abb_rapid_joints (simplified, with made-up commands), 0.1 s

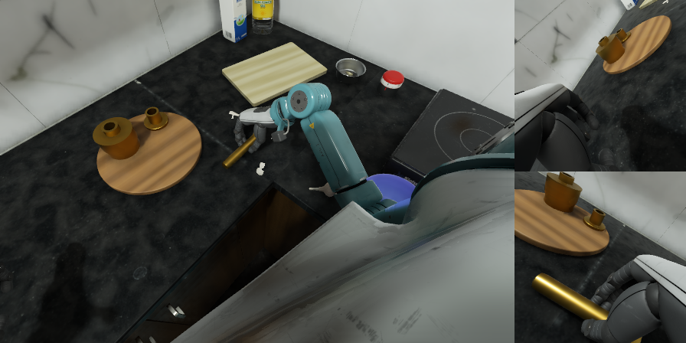R joints 11 11 14 107 -142 79 165, 472 -273 17, 1 27 -96, 97 22 7, 16, tips 15 31 124, 21 63 125, 4 62 125. L joints 22 79 -46 135 27 -39 47, 395 257 81, 16 -7 -98, -88 43 -18, 18, tips 17 -24 106, 17 -70 108, 6 -44 74. Torso joints 321. Base. Head -37 57. Camera 119 -42 543, 43 -32 -84, -60 -80 0
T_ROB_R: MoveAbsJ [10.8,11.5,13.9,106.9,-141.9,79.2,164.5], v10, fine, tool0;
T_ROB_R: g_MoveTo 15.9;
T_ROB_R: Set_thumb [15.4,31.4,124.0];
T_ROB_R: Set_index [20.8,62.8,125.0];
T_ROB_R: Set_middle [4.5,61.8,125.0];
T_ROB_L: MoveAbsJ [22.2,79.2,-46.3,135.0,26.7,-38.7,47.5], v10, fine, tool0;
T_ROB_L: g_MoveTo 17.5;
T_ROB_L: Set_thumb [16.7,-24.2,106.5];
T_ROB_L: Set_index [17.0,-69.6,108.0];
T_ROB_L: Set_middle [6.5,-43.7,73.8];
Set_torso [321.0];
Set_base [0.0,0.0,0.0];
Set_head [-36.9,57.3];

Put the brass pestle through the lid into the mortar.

T_ROB_R: MoveAbsJ [10.8,11.5,13.9,106.9,-141.9,79.2,164.6], v10, fine, tool0;
T_ROB_R: g_MoveTo 1.0;
T_ROB_R: Set_thumb [17.3,52.6,116.5];
T_ROB_R: Set_index [20.2,49.4,120.3];
T_ROB_R: Set_middle [4.6,52.9,121.6];
T_ROB_L: g_MoveTo 17.8;
T_ROB_L: Set_thumb [16.8,-24.1,106.5];
T_ROB_L: Set_index [17.0,-69.4,107.3];
T_ROB_L: Set_middle [6.5,-43.7,73.4];
Set_base [0.1,0.0,0.0];
